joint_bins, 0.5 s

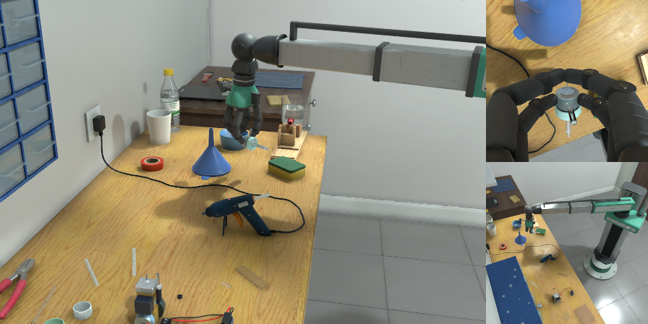R joints 47 184 222 0 -88 106, 660 -654 118, 2 -3 -100, -89 -45 0, 0, tips 18 -8 140, 18 3 139, -18 19 145, -18 -19 145. Torso joints 794. Camera 1182 676 644, -34 -86 -39, -93 36 1

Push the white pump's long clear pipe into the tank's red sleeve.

133 129 128 133 126 95 46 128 108 137 128 155 143 128 155 144 128 101 144 128
